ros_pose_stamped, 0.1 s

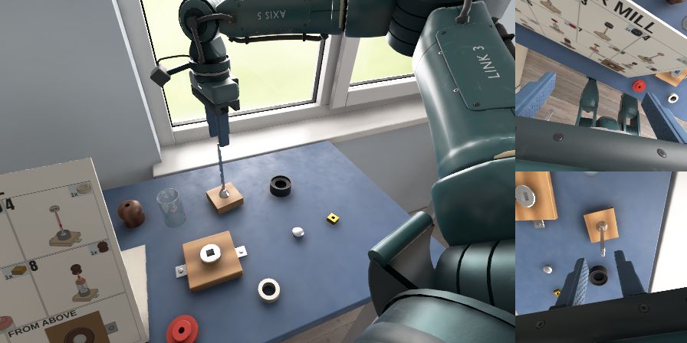R 510 -236 196, 0 -1 -100, 100 -4 1, 34. L 392 141 308, 0 0 -100, 0 -100 0, 110. Base. Head -35 40. Camera 99 -48 469, 63 -44 -64, -57 -82 0
right_pose: {position: {x: 0.5098, y: -0.2355, z: 0.1959}, orientation: {x: 0.721, y: 0.693, z: -0.001, w: 0.004}}
right_gripper: {position: 0.0345}
left_pose: {position: {x: 0.3916, y: 0.1412, z: 0.3076}, orientation: {x: 1.000, y: 0.001, z: 0.001, w: 0.000}}
left_gripper: {position: 0.1100}
base: {forward: 0.0000, left: 0.0000, turn_left: 0.000}
head: {pan: -0.605, tilt: 0.695}

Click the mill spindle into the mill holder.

right_pose: {position: {x: 0.5122, y: -0.2331, z: 0.1653}, orientation: {x: 0.719, y: 0.695, z: -0.001, w: 0.005}}
left_pose: {position: {x: 0.3920, y: 0.1412, z: 0.3074}, orientation: {x: 1.000, y: 0.001, z: 0.000, w: 0.000}}
